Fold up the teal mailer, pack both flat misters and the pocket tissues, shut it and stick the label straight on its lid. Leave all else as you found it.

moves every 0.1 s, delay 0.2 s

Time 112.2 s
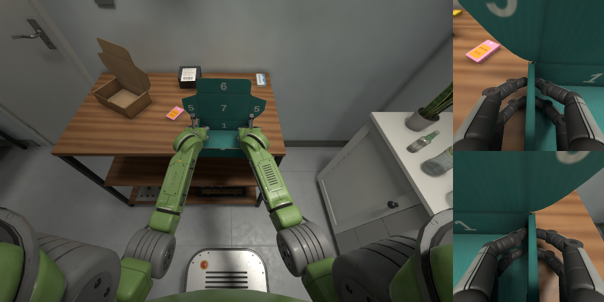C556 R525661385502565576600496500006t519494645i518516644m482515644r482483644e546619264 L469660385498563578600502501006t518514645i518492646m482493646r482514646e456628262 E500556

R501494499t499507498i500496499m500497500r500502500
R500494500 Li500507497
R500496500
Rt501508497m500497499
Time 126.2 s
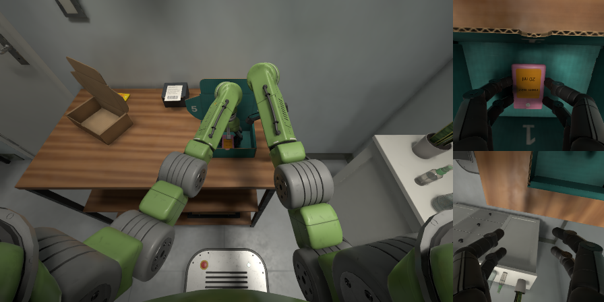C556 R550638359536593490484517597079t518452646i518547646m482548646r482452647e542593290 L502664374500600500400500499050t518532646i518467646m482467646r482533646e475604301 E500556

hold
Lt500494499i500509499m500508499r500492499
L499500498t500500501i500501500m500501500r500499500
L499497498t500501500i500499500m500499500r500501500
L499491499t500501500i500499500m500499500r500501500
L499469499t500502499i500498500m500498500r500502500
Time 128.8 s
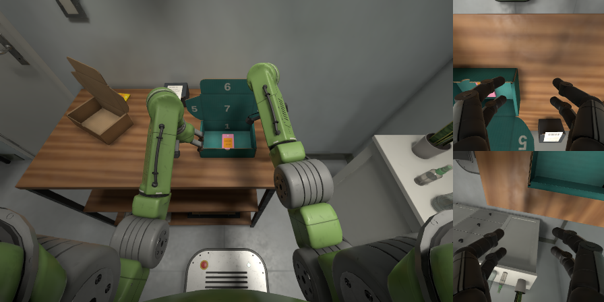C556 R550638359536593490484517597079t518452646i518547646m482548646r482452647e542593291 L464638349500597526400500502078t518547646i518453647m482453646r482547646e455611265 E500556

B499504513
B498508527
B496513541
B495517553
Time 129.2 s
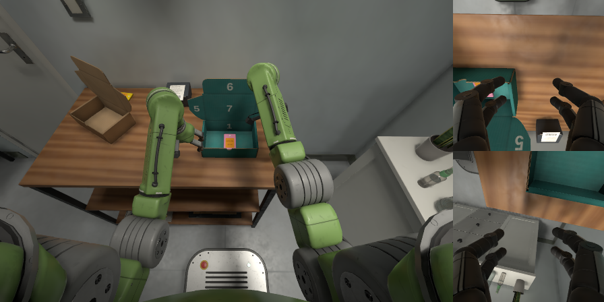C556 R549638359536593490484517597079t518452646i518547646m482548646r482452647e542593290 L464638349500597525400499502078t518547646i518453646m482453646r482547646e455611265 E500556

B495520563
B494522571
B493524575
B493524577
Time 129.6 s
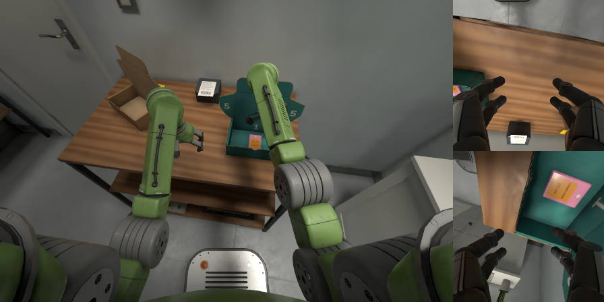C556 R550638359536593490484517597079t518452646i518547646m482548646r482452647e545593290 L464638349500597525400499502078t518547646i518453646m482453646r482547646e457611266 E500556

B494524576
B494522572
B494520565
B495517555
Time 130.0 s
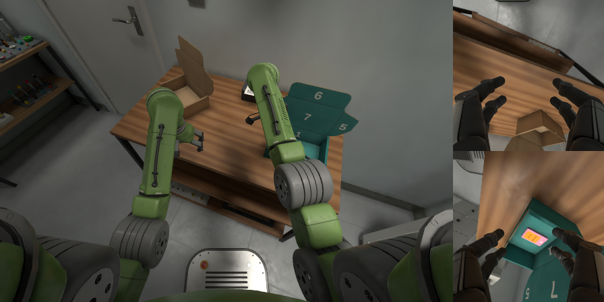C556 R550638359536593490485517597079t518452646i518547646m482548646r482452647e545593290 L464638349500597526400500502078t518547646i518453646m482453646r482547646e458611266 E500556

B496514544
B498510531
B499505516
B502501508
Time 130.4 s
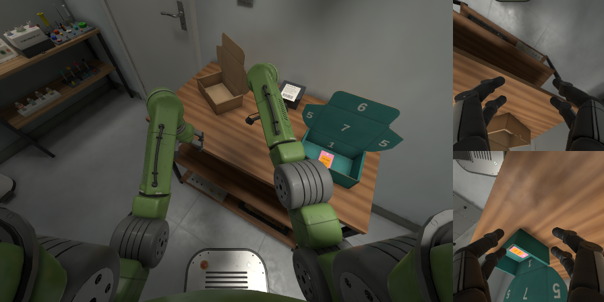C556 R550638359536593490485517597079t518452646i518547646m482548646r482452647e544593291 L465638349500597526400500502078t518547646i518453647m482453646r482547646e457611265 E500556

B506498513
B512497527
B519496541
L498501501 B525496554
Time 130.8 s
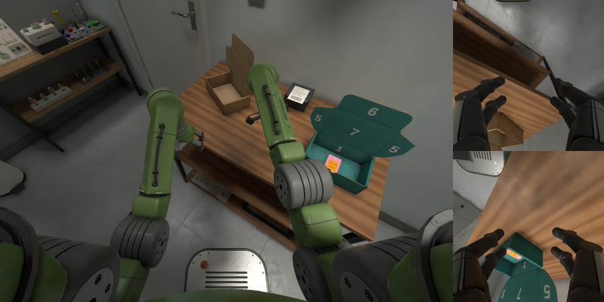C556 R550638360536593490484517597079t518452646i518547646m482548646r482452647e542593291 L464638350500597526400499502078t518547646i518453646m482453646r482547646e455611265 E500556

B529495564
B532495571
B535494575
B536495577
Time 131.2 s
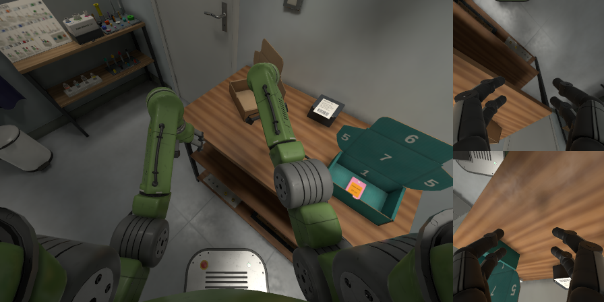C556 R550638359536593490484517597079t518452646i518547646m482548646r482452647e543593288 L464638350500597525400500502078t518547646i518453646m482453646r482547646e456611264 E500556

B535495577
B533495574
B531495568
B527495559
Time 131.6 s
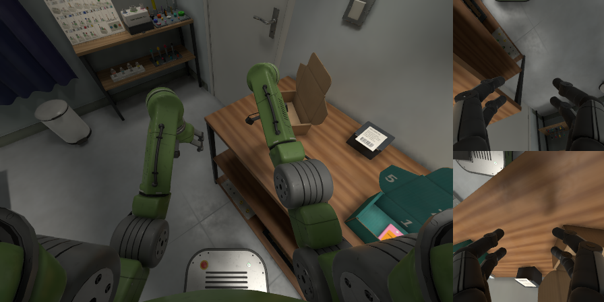C556 R550638359536593490484517597079t518452646i518547646m482548646r482452647e543593288 L464638349500597525400499502078t518547646i518453646m482453646r482547646e456611264 E500556

B522496547
B516497535
B509498521
hold
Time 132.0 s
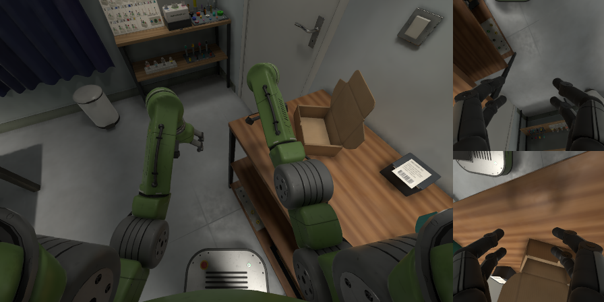C556 R550638359536593490485517597079t518452646i518547646m482548646r482452647e543593288 L464638349500597525400500502078t518547646i518453646m482453646r482547646e456611263 E500556

hold
hold
hold
hold
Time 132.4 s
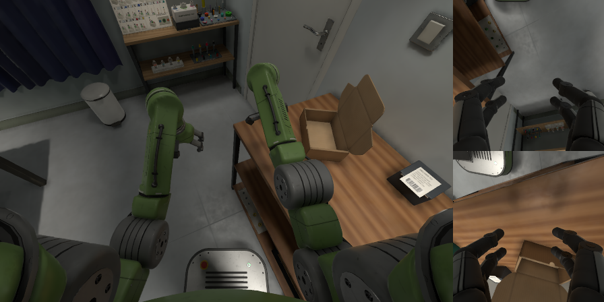C556 R550638359536593490484517597079t518452646i518547646m482548646r482452647e542593291 L464638349500597526400500502078t518547646i518453646m482453646r482547646e455611264 E500556

hold
hold
hold
hold
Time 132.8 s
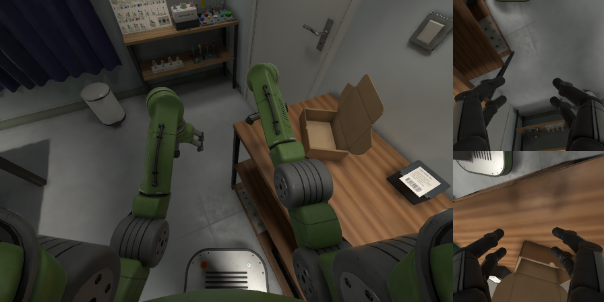C556 R550638359536593490484517597079t518452646i518547646m482548646r482452647e542593291 L464638349500597525400500502078t518547646i518453646m482453646r482547646e455611264 E500556

E489500
E466500
E433500
E400500
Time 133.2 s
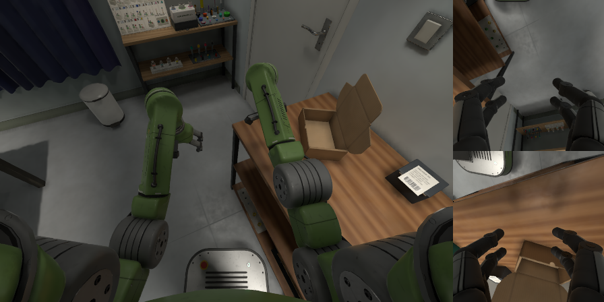C556 R547638360536593490483517597079t518452646i518547646m482548646r482452647e541593292 L462638349499597526400500500078t518547646i518453646m482453646r482547646e455611264 E499556

E372500
E356500
E352500
E362500
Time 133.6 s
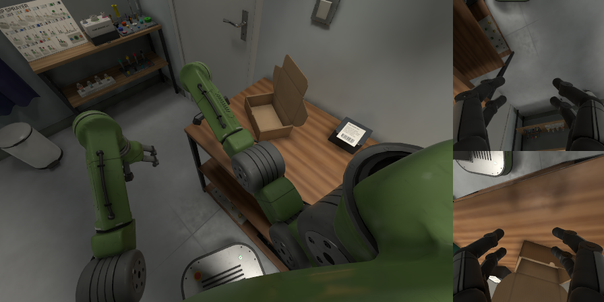C556 R493638368537593506445517582079t518452646i518547646m482548646r482452647e514593302 L419638323489597523408500460078t518547646i518453646m482453646r482547646e446611242 E475556

E384500
E417500
hold
hold
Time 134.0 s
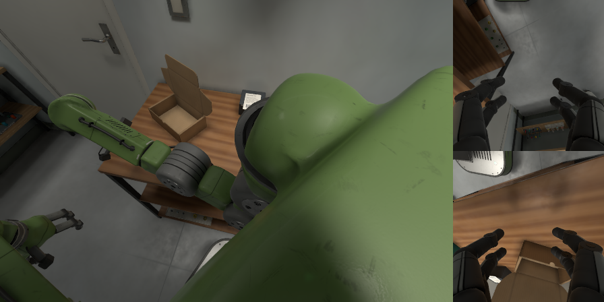C556 R422638342528593524410517540079t518452646i518547646m482548646r482452647e475593298 L383638265479597514444500417078t518547646i518453646m482453646r482547646e450611211 E443556

hold
hold
hold
hold
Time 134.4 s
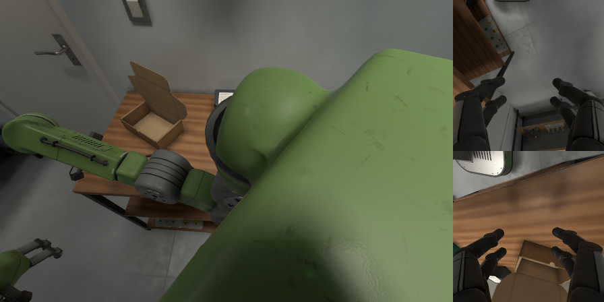C556 R410638332525593528406517530079t518452646i518547646m482548646r482452647e468593294 L381638251477597511454500411078t518547646i518453646m482453646r482547646e453611205 E437556

hold
R517489515500492502500t500499500i500502500m500501500r500499500
R534479530499483505500
R544474537500479506500i500501500m500501500
R545474538501479505500
R543474538502479504500
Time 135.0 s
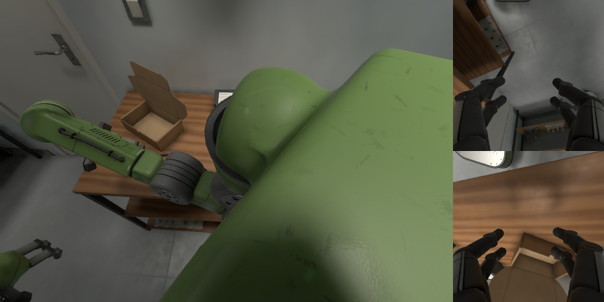C556 R419633340516594530402512515081t518452646i518549646m482548646r482451647e476596295 L381638251477597511454500411078t518547646i518453646m482453646r482547646e453611205 E437556

R542475538503478504500
R541475537504479504500
R542475537505479503500
R543474537506479503500
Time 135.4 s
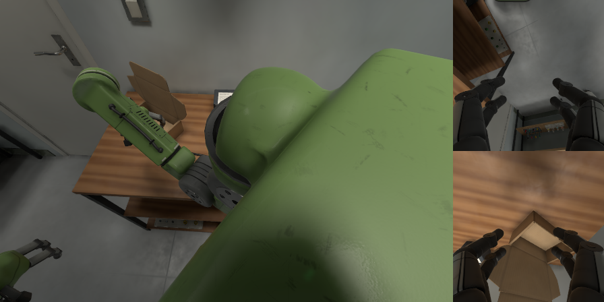C556 R435622356499594535401505484081t518452646i518549646m482548646r482451647e489603297 L380638251477597511454500411078t518547646i518453646m482453646r482547646e452611205 E437556

R543475537506480503500
R542475537507480503500
R541477538508481503500
R540484539507483504500
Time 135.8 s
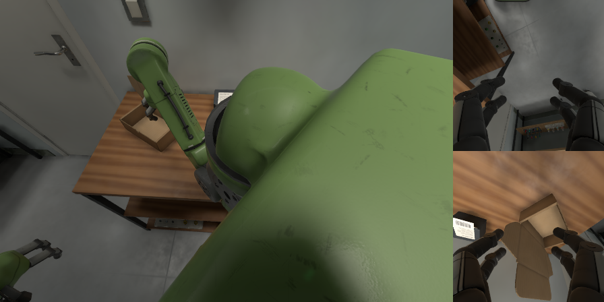C556 R451612372482590539410502456081t518452646i518549646m482548646r482451647e497607301 L380638251477597511454500411078t518547646i518453646m482453646r482547646e452611205 E437556

R539491541506486505500
R538501543503490507500
R535509545501492509500
R526513545500493509500
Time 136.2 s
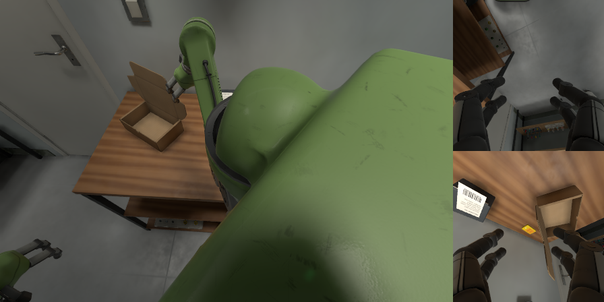C556 R467606389467585541423501436081t518452646i518549646m482548646r482451647e503608310 L380638251477597511454500411078t518547646i518453646m482453646r482547646e452611205 E437556

R514513542500492509500
R495512538502490507500
R478510534503489505500
R464508530505488504500
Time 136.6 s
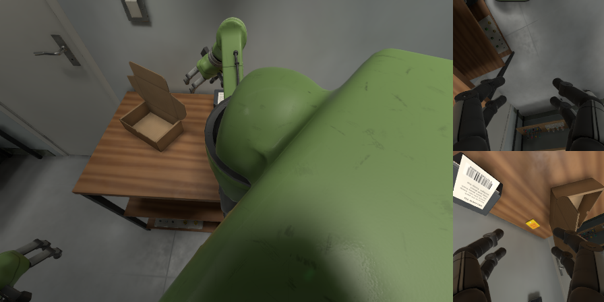C556 R475611407451580535432490428081t518452646i518549646m482548646r482451647e509608323 L380638251477597511454500411078t518547646i518453646m482453646r482547646e452611205 E437556

R456507528505487504500
R454507528506487504500
R454507528507487505500
R455507528507487505500
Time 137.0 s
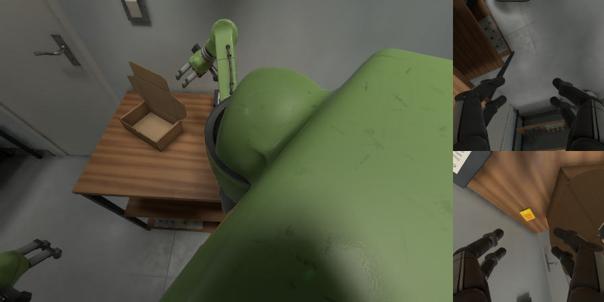C556 R461615420441575529447491416081t518452646i518549646m482548646r482451647e507607335 L380638251477597511454500411078t518547646i518453646m482453646r482547646e452611205 E437556

R454507528507487505500
R453507527507488505500
R456507525507489505500
R471504515505493503500
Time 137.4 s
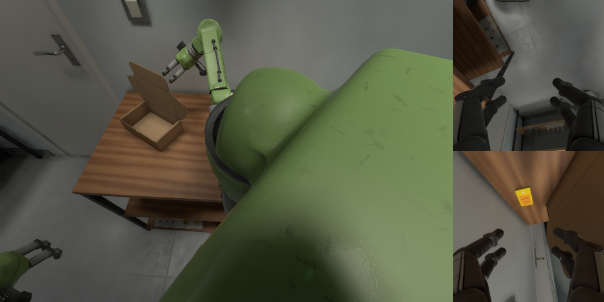C556 R442617433430568523465496406081t518452646i518549646m482548646r482451647e501601346 L380638251477597511454499411078t518547646i518453646m482453646r482547646e452611205 E437556

R488501504503498501500
hold
hold
hold
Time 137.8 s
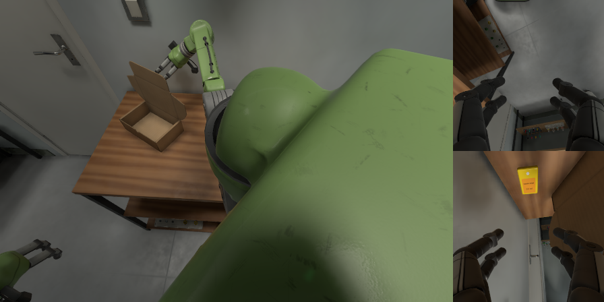C556 R433619439426564521473500404081t518452646i518549646m482548646r482451647e497595352 L380638250477597511454499411078t518547646i518453646m482453646r482547646e452611204 E437556

hold
R499500498
R499500497
hold
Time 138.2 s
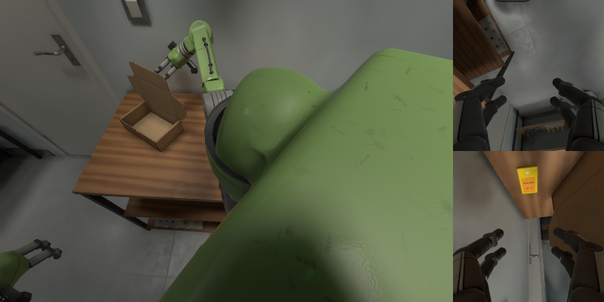C556 R432619439426564521473500404081t518452646i518549646m482548646r482451647e496596352 L380638251477597511454499411078t518547646i518453646m482453646r482547646e452611205 E437556

R500499498
hold
hold
R500500499 L500501499
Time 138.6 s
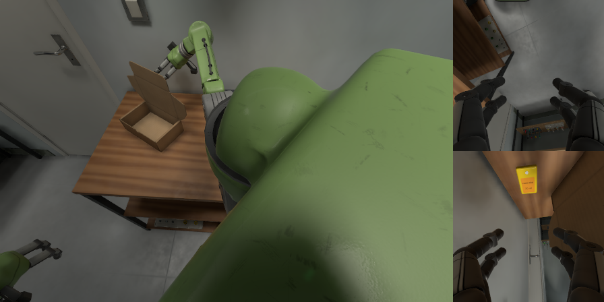C556 R432619438426564521473500404081t518452646i518549646m482548646r482451647e496596352 L380638251477597511454499411078t518547646i518453646m482453646r482547646e452611205 E437556

R501505498e499513503 L500506499e499506501
R501512498e499520502 L500513499e499514501
R501520498e500524502 L501521499e499522501
R500523499e499524501 L501525499e499525501
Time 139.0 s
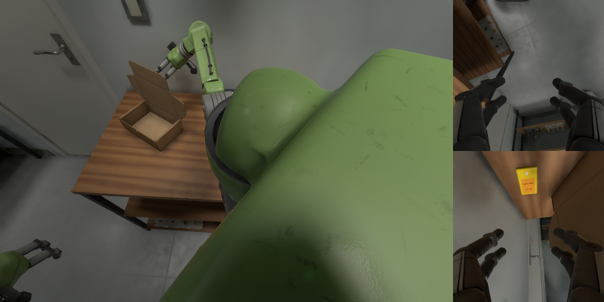C556 R432619438426564521473500404081t518452646i518549646m482548646r482451647e496596352 L380638251477597511454499411078t518547646i518453646m482453646r482547646e452610205 E437556

R500529499e500527500 L501530498e500528500
R500528499e500526500 L500529498e500527500
R501525498e500525500 L500526499e500526500
R501523498e500524500 L501524499e499524501
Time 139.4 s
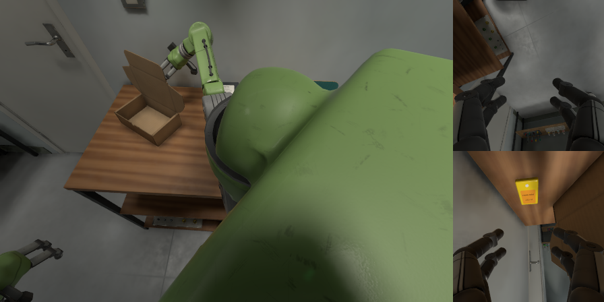C556 R432620438426564521473500404081t518452646i518549646m482548646r482451647e496597352 L380639251477597511454499411078t518547646i518453646m482453646r482547646e452610204 E437556

R501522499e500523501 L501523499e499523501
R500521499e499522501 L500522498e499523501
R500521499e499522501 L500522499e499523501
R500521498e500522501 L500522499e499523501
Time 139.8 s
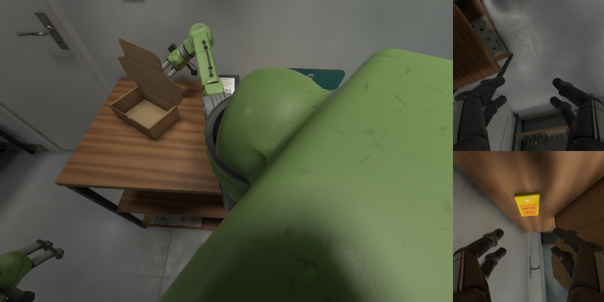C556 R432621438426564521473500404081t518452646i518549646m482548646r482451647e496597352 L380640251477597511454499411078t518547646i518453647m482453646r482547646e452611204 E437556

R501518498e500521501 L501519499e499521501
R501511499e500516502 L501512499e498516501
R501504499 L501505499
hold
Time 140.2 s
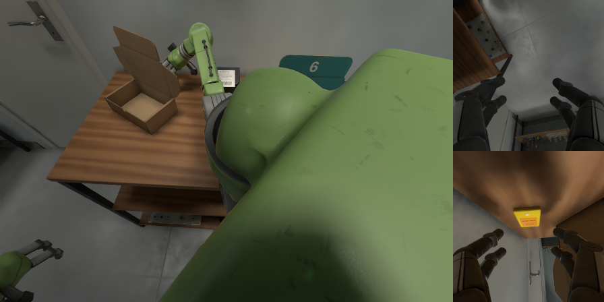C556 R432620438426564521473500404081t518452646i518549646m482548646r482451647e496597352 L380639251477597511454499411078t518547646i518453646m482453646r482547646e452611204 E437556

hold
R500500498
hold
R499501499t500503500i500497500m500497500r500503500
R493506500500498500500t500509500i500491500m500491500r500509500
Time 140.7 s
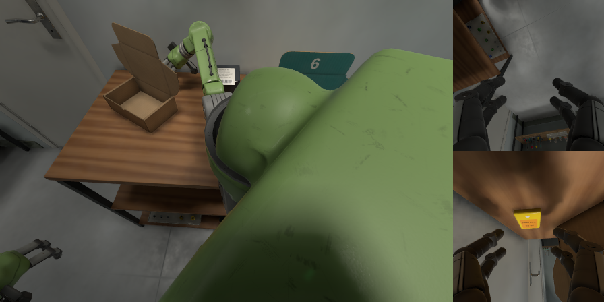C556 R432619438426564521473500404081t518452646i518549646m482548646r482451647e496598352 L380638251477597511454499411078t518547646i518453646m482453646r482547646e452611205 E437556

R487512501500496500500t500512500i500488500m500488500r500512500
R482517503t500510500i500488500m500488500r500512500
R481519504500499500500t500511500i500488500m500488500r500512500
R484516502t500504500i500496500m500497500r500504500
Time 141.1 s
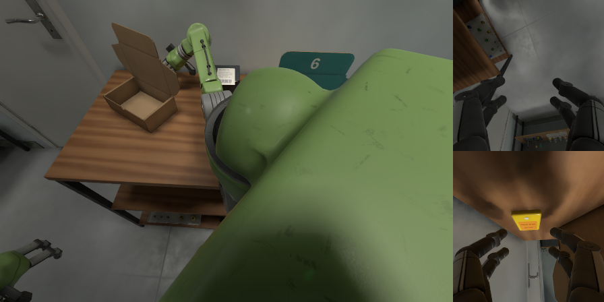C556 R429622439426564519475500403066t518460646i518541646m482541646r482458647e495597354 L380638251477597511454499411078t518547646i518453646m482453646r482547646e452611205 E437556

R489510501t500504500i500494499m500494499r500506499
R495506500t500505499i500491498m500492498r500508498
R497505499t500507499i500489498m500490498r500509498 L500500499
R498504499t500509498i500487498m500491498r500508498
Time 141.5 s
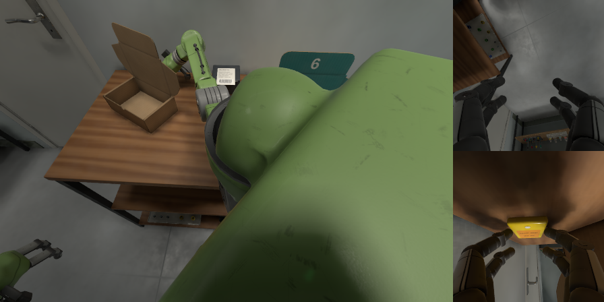C556 R423629440425564518477500403051t518467646i518534646m482532646r482468646e491594355 L380638251477597511454499411078t518547646i518453646m482453646r482547646e452612205 E437556

R499504499t500510498i500486498m500493499r500507499
Rt500511498i500485497m500495499r500506499
Rt500511498i500483497m500496499r500505499
Rt500512498i500482497m500496499r500504499
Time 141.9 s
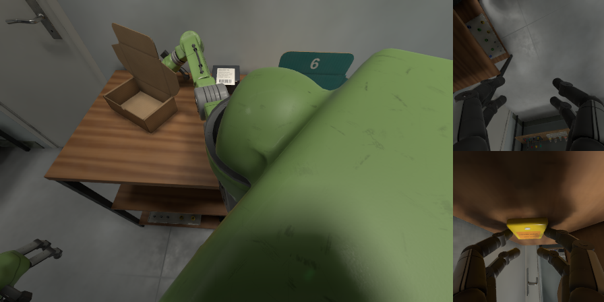C556 R421629441425564518476500403050t518467646i518533646m482521644r482478644e491593356 L380638251477597511454499411078t518547646i518453646m482453646r482547646e452612205 E437556

hold
hold
hold
R500500498 L500496499
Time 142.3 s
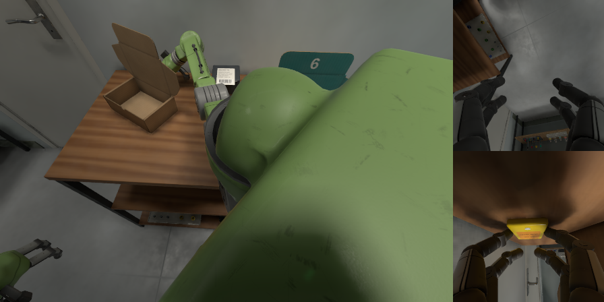C556 R422629441425564518476500403050t518468646i518533646m482516643r482483643e491593356 L380638251477597511454499411078t518547646i518453646m482453646r482547646e452612205 E437556

R500494498e500492500 L500490499e500490500
R500485498e500483500 L500483499e500482500
R500475498e500477500 L501476499e500477500
R501470498e500476500 L501472498e499475501
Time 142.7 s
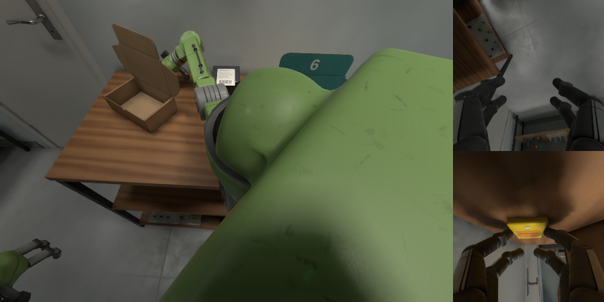C556 R422630441426565518476499403049t518468646i518533646m482516643r482483643e491594356 L380637251477597511454499411078t518547646i518453646m482453646r482547646e452612205 E437556

R501469498e499474501 L501471498e498474501
R501473498t501513497i499482496m500499500r500501500e499474501 L500475499e499475501
R500476498e499475501 L500477499e499476501
R500476499e499476501 L500476499e499477501
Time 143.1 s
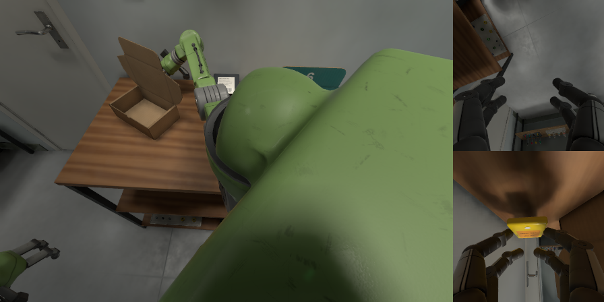C556 R422628441426564518476500403049t518468646i518533647m482516643r482484643e491595356 L380636250477597511454499411078t518547646i518453646m482453646r482547646e452612205 E437556

R500477499e500477501 L501478499e499479501
R501477498e500478501 L501479499e499479501
R501477498e500478500 L501479499e499479500
R501478498e500478501 L501479498e499479500
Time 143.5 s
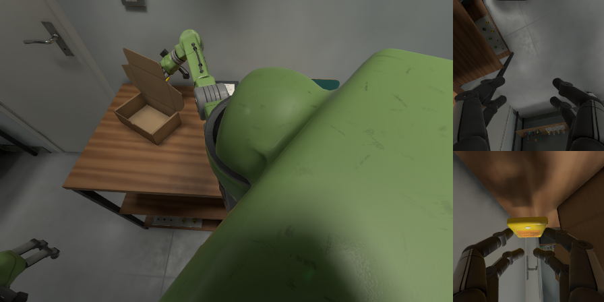C556 R422628441426564518476500403049t519468646i518533647m482515643r482484643e491594355 L380636251477597511454499411078t518547646i518453646m482453646r482547646e452611205 E437556

R501479498e500478501 L501479498e499479501
R501480498e500478501 L500481499e499480501
R500484498e500480501 L500486499e500483500
R500492498e499487500 L500493499
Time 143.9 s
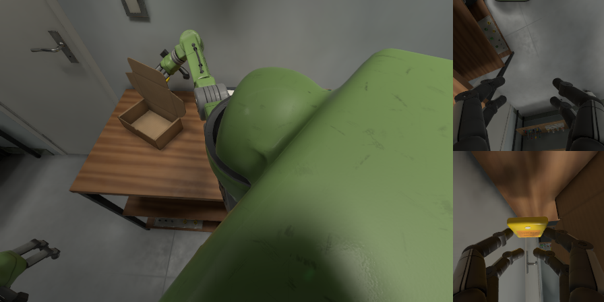C556 R422628441426564518476500403049t519468646i518533647m482515643r482484643e491594355 L380636250477597511454499411078t518547646i518453646m482453646r482547646e452611205 E437556

Re499495501
hold
hold
hold
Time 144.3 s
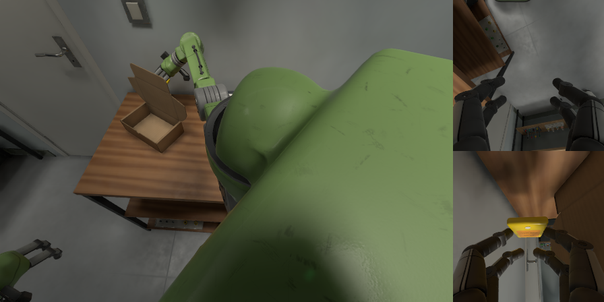C556 R422630441426564518476500403049t519468646i518533647m482515643r482484643e491593355 L380638251477597511454499411078t518547646i518453646m482453646r482547646e452611205 E437556

R513510492499501494500 L501499498
R525522486497502488500
R531529483496502486500
R530528484496502486500
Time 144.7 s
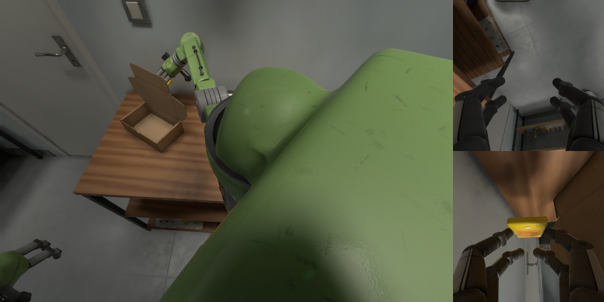C556 R425633439429569518475500403049t519468646i518533647m482515643r482484643e491595354 L380638250477597511454499411078t518547646i518453646m482453646r482547646e452611204 E437556

R530529484496502485500
R528528485496502486500
R524526486497502488500
R520525488498502491500
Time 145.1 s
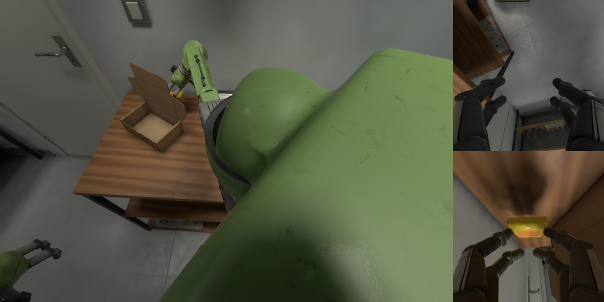C556 R438646433445582516472500404049t519468646i518533647m482515643r482484643e493602350 L380638251477597511454499411078t518547646i518453646m482453646r482547646e452611204 E437556

R514521492499501495500
R509520494
R506519496
R505518496
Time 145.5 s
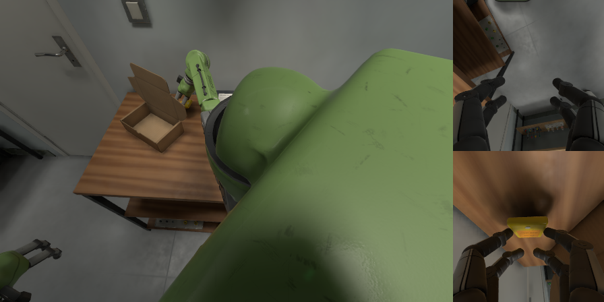C556 R445656429455588514470500405049t519468646i518533647m482515643r482484643e495608346 L380638251477597511454499411078t518547646i518453646m482453646r482547646e452611205 E437556

R504512497
R502506497t500515497i500480495m500496499r500504499
R501503498t500500501i500500501m500512503r500489503
Ri500501502m500512504r500488504
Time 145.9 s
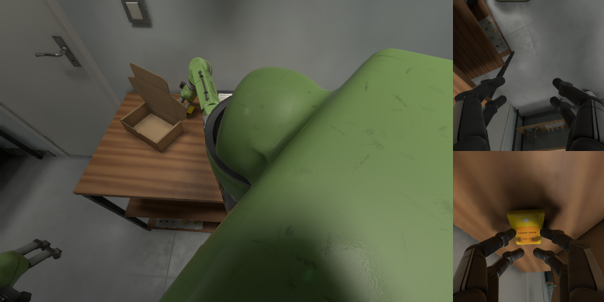C556 R447662429454588514470500404038t519473645i518527645m482515643r482485643e496611345 L380638251477597511454499411078t518547646i518453646m482453646r482547646e452611205 E437556

Rt499500501
hold
R500499499m500502500
hold
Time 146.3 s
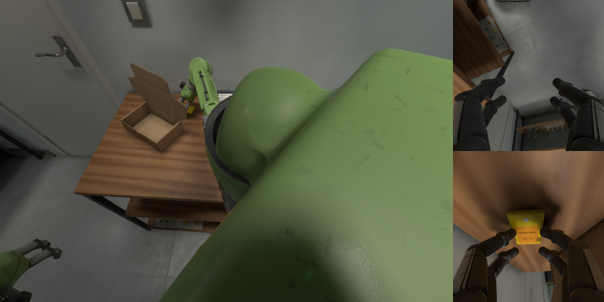C556 R447662429455588515470500405037t518473647i518527646m482526647r482474647e496611346 L380638251477597511454499411078t518547646i518453646m482453646r482547646e452611205 E437556

hold
R500500499
Rt501500500
hold
R500503498
